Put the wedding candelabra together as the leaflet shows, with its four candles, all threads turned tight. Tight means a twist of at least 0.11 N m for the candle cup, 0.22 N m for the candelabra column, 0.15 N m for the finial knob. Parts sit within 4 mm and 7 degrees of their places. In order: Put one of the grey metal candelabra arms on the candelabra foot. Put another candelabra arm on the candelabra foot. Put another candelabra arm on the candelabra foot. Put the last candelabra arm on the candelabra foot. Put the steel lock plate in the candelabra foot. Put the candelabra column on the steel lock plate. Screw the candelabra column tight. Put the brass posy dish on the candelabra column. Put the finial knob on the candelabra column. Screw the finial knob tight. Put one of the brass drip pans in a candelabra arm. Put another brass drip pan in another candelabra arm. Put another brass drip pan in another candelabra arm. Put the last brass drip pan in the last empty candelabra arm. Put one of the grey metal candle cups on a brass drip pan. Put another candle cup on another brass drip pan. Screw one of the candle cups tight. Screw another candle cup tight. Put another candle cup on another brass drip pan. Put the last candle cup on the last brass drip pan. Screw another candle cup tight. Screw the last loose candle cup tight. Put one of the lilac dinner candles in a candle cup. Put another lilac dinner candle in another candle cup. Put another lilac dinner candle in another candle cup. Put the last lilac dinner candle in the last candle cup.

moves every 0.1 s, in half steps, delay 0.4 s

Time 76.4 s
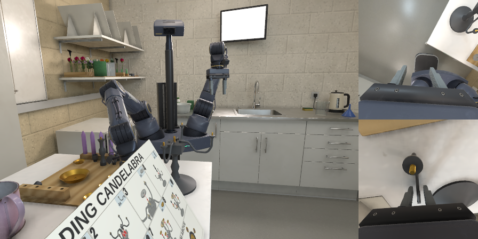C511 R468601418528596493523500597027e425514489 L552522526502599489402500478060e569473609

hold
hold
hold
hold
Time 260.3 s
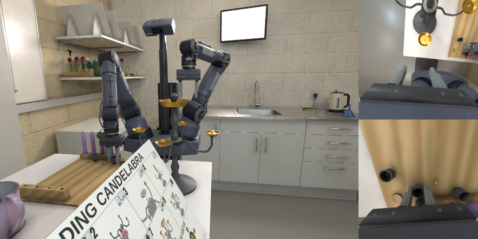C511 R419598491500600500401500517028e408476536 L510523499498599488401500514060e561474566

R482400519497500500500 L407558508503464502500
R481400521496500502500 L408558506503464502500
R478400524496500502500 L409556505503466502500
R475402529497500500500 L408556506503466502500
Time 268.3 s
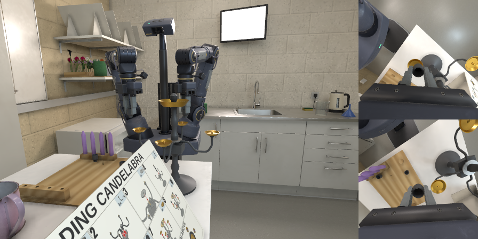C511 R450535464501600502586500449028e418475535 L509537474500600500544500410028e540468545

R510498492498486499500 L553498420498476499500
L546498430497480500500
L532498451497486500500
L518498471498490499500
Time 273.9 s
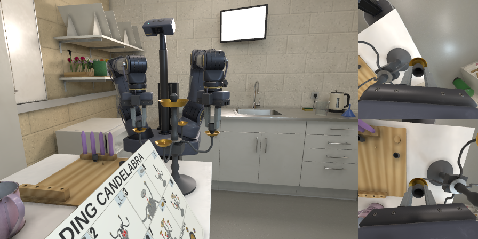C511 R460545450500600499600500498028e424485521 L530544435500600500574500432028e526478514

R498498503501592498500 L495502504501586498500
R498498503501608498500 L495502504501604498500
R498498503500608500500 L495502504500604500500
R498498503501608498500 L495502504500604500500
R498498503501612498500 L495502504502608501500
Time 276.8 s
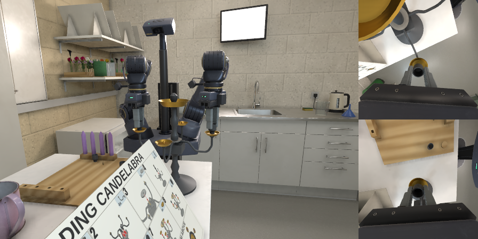C511 R460545450500600500535500594028e453485529 L530544435500600500572500570028e547483512

hold
R498498503500492500500 L498496503498494499500
R498498503500454500500e495500497 L498496503498456499500
R498498503500412500500 L498498503500412500500
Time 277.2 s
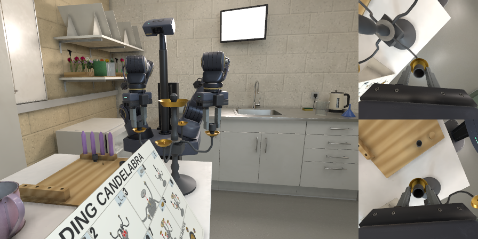C511 R460545450500600500562500579039e454486529 L529544435500600500588500547038e548484512

R498500503500394500500 L498498503500394500500
R496500502500390500500 L498498503500392500500
R498498503500390500500 L498498503500392500500
R498498503500390500500 L498498503500388500500
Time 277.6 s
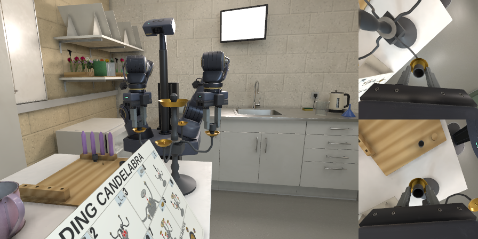C511 R460545451500600500549500587039e454486529 L530544435500600500581500559038e547483512

R499498502500390500500 L498498503500388500500
R498498503500390500500e480498493 L498498503500390500500
R498500503500388500500 L499498502500388500500
R498500503500388500500 L499498502500388500500
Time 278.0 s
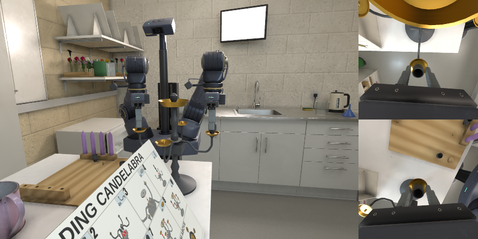C511 R460545451500600500470500596039e448484529 L530544435500600500513500599038e544482513

R499498502500390500500 L498498503500390500500
R499498502500392500500 L498498503500392500500
R498498503500390500500 L498498503500390500500
R498498503500390500500 L499498502500390500500
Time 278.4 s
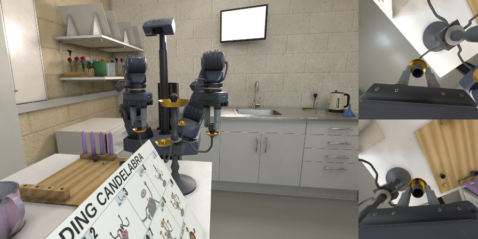C511 R460545451500600500409500542039e443483528 L530544435500600500435500576038e541481513

R498498503500390500500e483502493 L498498503500390500500
R498500503500388500500 L498498503500390500500
R498500503500390500500 L498498503500390500500
R499498502500390500500 L499498502500388500500
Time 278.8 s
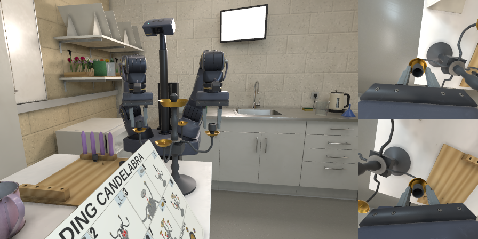C511 R460545450500600500408500462039e438482526 L530544435500600500400500503038e537479513

R499498502498388499500 L499498502500388500500
R499498504498388499500 L499498502498388499500
R499498504500388500500 L498498503498388499500
R498498503500390500500 L499498504500390500500
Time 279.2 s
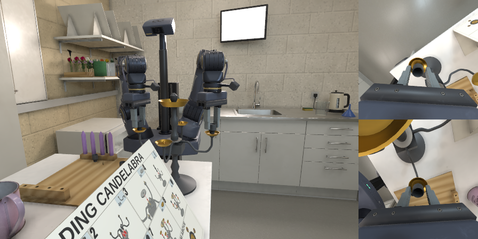C511 R460545451500600500465500406039e433483525 L529544435500600500430500429038e534479513

R499500502500390500500e487506491 L499498502500390500500
R499500502500388500500 L499498502500388500500
R500500503500388500500 L498498503500388500500
R498498503498396499500 L499498504500394500500
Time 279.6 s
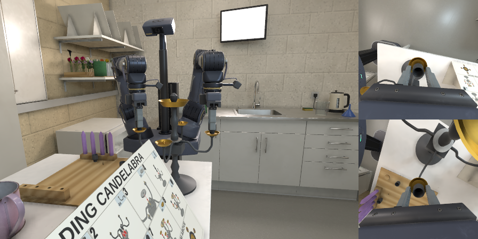C511 R460545451500600500546500411039e429483523 L529544435500600500506500400038e530478514

R498498503498436499500 L498498503498436499500
R498498503500476500500 L499498504498478499500
R500498503500496500500 L500498503
R500498503500500500481 L500498503500500500482
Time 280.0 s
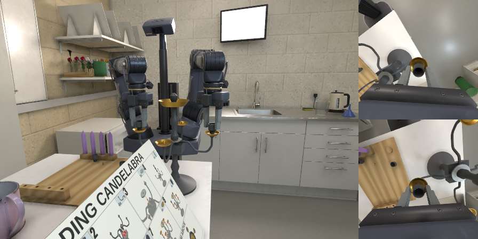C511 R460545451500600500597500474039e425485521 L529544435500600500578501437038e525478513

hold
hold
L499498502
hold
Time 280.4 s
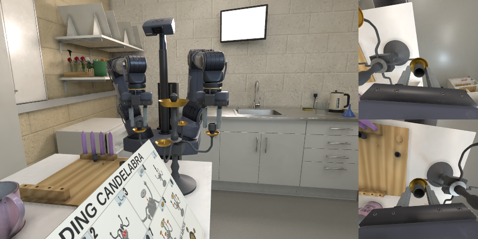C511 R460545451500600500600500503039e424485520 L529544435500600500592500462038e523477514

hold
hold
hold
R496500502500548500500 L496498502500546500500
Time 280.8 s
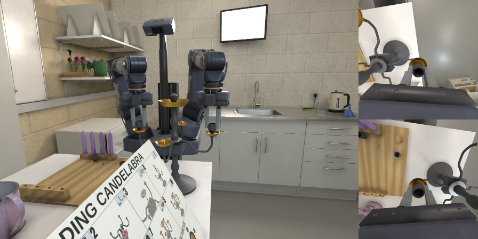C511 R460545451500600500600500503028e424485520 L530544435500600500592500462028e523478513

R496500502500594500500 L496498502500592500500
R496500502500610500500 L498500503500610500500
R496500502500612500500 L498500503500614500500
R496500502500610500500 L498500503500610500500
R496500502500612500500e526496508 L498500503500612500500
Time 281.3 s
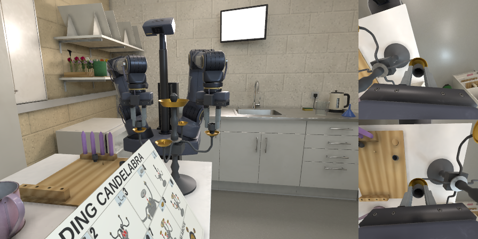C511 R460545451500600500598500480028e424485521 L530544435500600500582500442028e524478513

R496500502500612500500 L498498503500610500500
R495498504500614500500 L498498503500612500500
R495498504500612500500 L496498502500610500500
R495498504500610500500 L496498502500610500500
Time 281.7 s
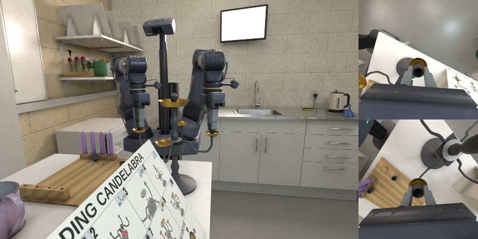C511 R460545451500600500552500415028e428484522 L530544435500600500512500401028e529478514

R495498504500612500500 L498498503500612500500
R495498504500612500500 L497498505500612500500
R495498504501612498500 L497498505500610500500
R495498504501610498500e529504503 L498498503500610500500
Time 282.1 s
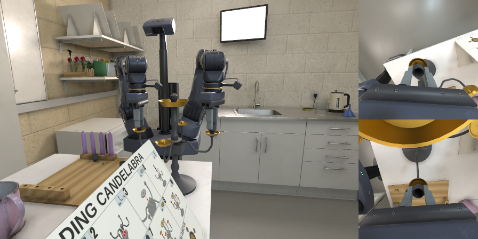C511 R460545450500600500472500404028e433483525 L530544435500600500435500424028e533478514

R497498505503610500500 L496500502500610500500
R497498505502610501500 L496500502500608500500
R497498505501612498500 L496498502500610500500
R497498505501610498500 L497498505500612500500
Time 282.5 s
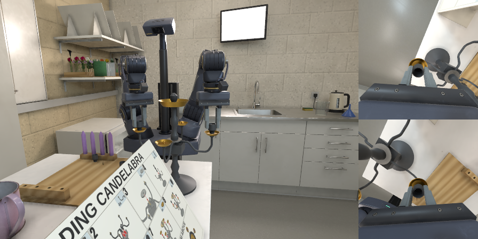C511 R460545450500600499410500457028e437482526 L530544435500600500400500498028e537479514

R497498505501610498500 L497498505500612500500
R497498505501610498500 L495500504500608500500
R497498505501610498500 L496500502500610500500
R498498503500610500500 L496500502500612500500
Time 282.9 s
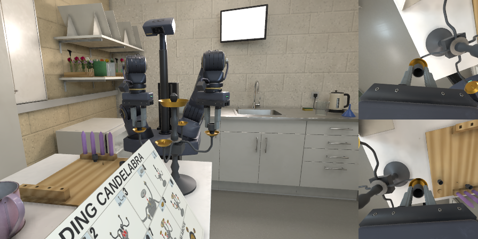C511 R460545450500600499407500538028e443483528 L530544435500600500431500573028e540480513

R498498503500610500500 L496500502500610500500
R498498503500614500500e530514499 L495500504499612502500
R498498503500612500500 L495500504499612502500
R498498503500600500511 L495498504500602500510
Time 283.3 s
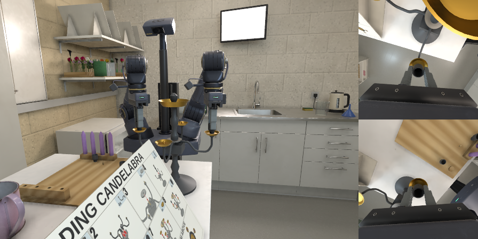C511 R460545450500600500464500593028e447483529 L530544435500600500506500600028e543482512

R498498503500564500500 L495498504500564500500
R498498503500524500500
hold
R498498503500492500500 L500498503500492500500
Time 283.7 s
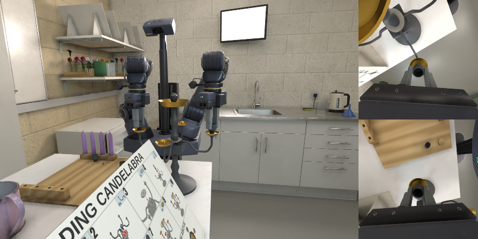C511 R460545451500600500545500589028e453485529 L530544435500600500578500563028e547483512

R498498503500454500500 L500498503500454500500
R498498503500412500500 L499498502500412500500
R498500503500394500500 L499498502500394500500
R499500502500388500500e480496493 L499498502500388500500
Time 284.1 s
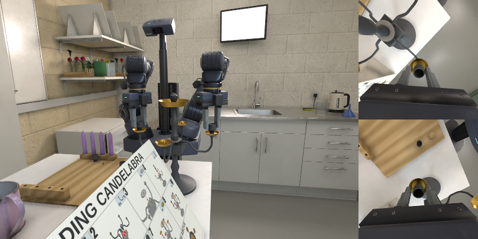C511 R460545451500600500561500579039e454486529 L529544435500600500588500548038e547484512

R499498502500390500500 L498498503498390499500
R499498502500388500500 L498498503498390499500
R498498503500388500500 L498498503500390500500
R498498503500388500500 L498498503500388500500
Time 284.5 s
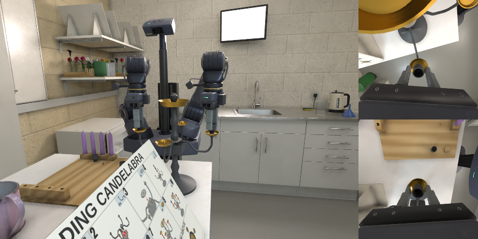C511 R460545451500600500501500600039e451485529 L530544435500600501542500591038e545483512

R498498503500390500500 L498498503500390500500
R498498503500392500500e480498493 L498498503500390500500
R498500503500390500500 L498498503500390500500
R498500503500390500500 L500498503500390500500
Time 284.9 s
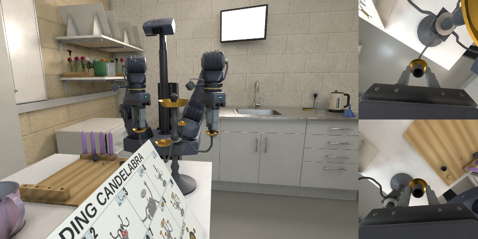C511 R460545450500600500426500568039e446483528 L530544435500600500461500592038e542481513

R498498503500388500500 L499498502500388500500
R499498502500388500500 L498498503500388500500
R499498502498390499500 L498498503500390500500
R498498503498392499500e483502493 L499498502500390500500
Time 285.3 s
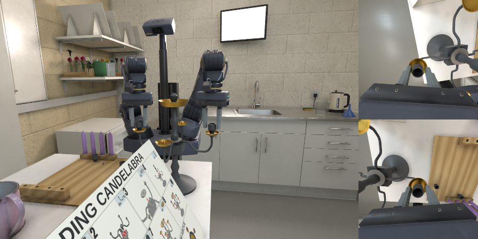C511 R460545451500600500400500493039e441482527 L529544435500600500406500535038e539480513

R498498503500390500500 L499498502500390500500
R500498503500388500500 L498498503500388500500
R498500503500388500500 L498498503500388500500
R498500503500390500500 L498498503498390499500
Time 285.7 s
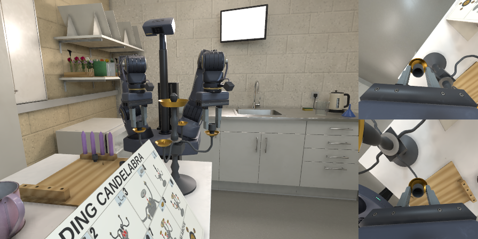C511 R460545450500600500438500421039e435482525 L529544435500600500411500454038e535479513

R498498503500390500500 L499498502498390499500
R498498503498388499500 L499498504500388500500
R499498502498392499500 L499498504500392500500
R500498503500390500500 L498498503500390500500
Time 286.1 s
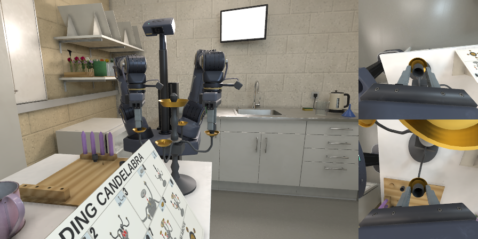C511 R460545451500600500516500401039e431483524 L529544435500600500474500403038e532478513

R500500503500388500500e489506492 L499498502500388500500
R498500503498396499500 L499498502500396500500e486502495
R498498503498436499500 L498498503500436500500
hold
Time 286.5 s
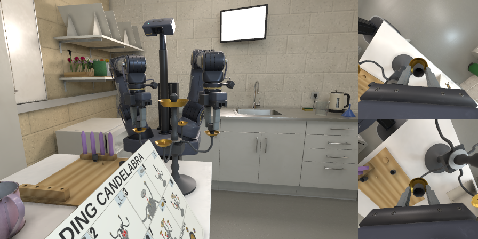C511 R460545451500600500584500446039e426484522 L529544435500600500554500416038e527478514

R500498503500498500500 L500498503
R500500503500500500481 L500498503498500499482
hold
R498498503 L499498502500500500500
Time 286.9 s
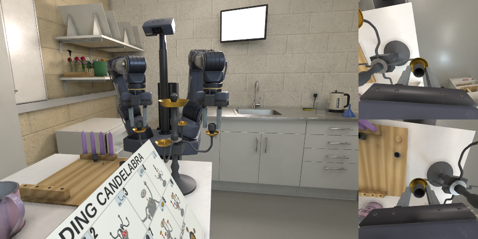C511 R460545451501600500600499503039e424485521 L529544435500600500592500462038e524478513

L499498502
R496498502
hold
hold
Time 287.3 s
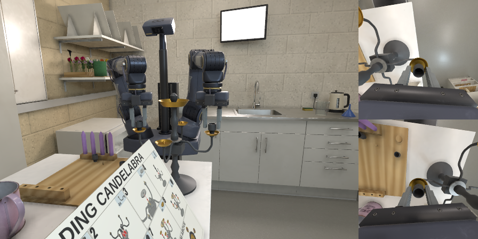C511 R460545451501600500600499503029e424485521 L529544435500600500592500462038e524478514

hold
R496498502500546500500 L498498503500546500490
R496498502500592500500 L498498503500592500500
R496498502500610500500 L498498503500608500500
R496498502500612500500 L498498503500610500500
R496498502502614501500 L498498503500612500500
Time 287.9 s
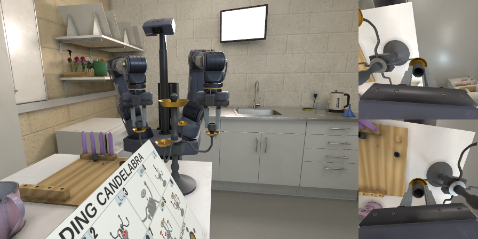C511 R460545451501600500600499503028e424485521 L530544435500600500592500462028e524478513

R496498502502612501500 L498498503500610500500
R496498502500610500500 L498498503500610500500
R495498504500610500500 L498498503500610500500
R495498504500614500500 L498498503500612500500
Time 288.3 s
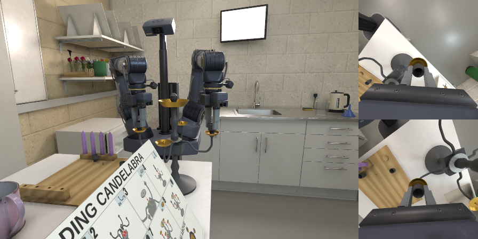C511 R460545451501600500576499435028e427484522 L530544435500600500541500409028e528478513

R495498504500612500500e527500507 L498498503500610500500
R495498504500612500500 L498498503500610500500
R495498504502612501500 L498498503500608500500
R495498504502612501500 L496496502500610500500
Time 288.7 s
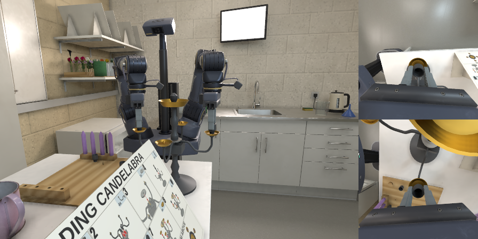C511 R460545450500600500503500400028e431483524 L530544435500600500460500408028e533478514

R495498504500610500500 L496496502500610500500
R497498505500612500500 L496498502502612501500
R497498505501612498500 L498498503502610501500
R497498505501614498500e529504503 L498498503499612502500
